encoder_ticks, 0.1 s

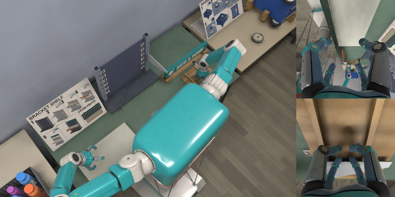R joints 24 80 -83 84 -93 32 -28, 236 -579 27, -4 0 -100, -78 -63 3, 29, tips 0 -21 123, 21 0 123, 0 21 124, -21 0 123. L joints 56 97 -88 126 -67 42 60, 284 330 258, -5 -49 -87, 77 53 -35, 80, tips 0 47 124, 47 0 123, 0 -47 123, -47 0 123. Torso joints 559. Base. Camera -205 453 1788, 31 -34 -89, -73 -69 1
2323,2960,1101,3002,984,2410,1726,29,0,-21,123,21,0,123,0,21,124,-21,0,123,2685,3150,1048,3484,1291,2521,2728,80,0,47,124,47,0,123,0,-47,123,-47,0,123,559,0,0,2048

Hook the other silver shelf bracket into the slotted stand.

2359,2953,1101,2978,1048,2532,1675,37,0,-25,123,25,0,123,0,26,124,-26,0,123,2685,3149,1048,3483,1291,2521,2728,80,0,47,124,47,0,123,0,-47,123,-47,0,123,559,0,0,2048
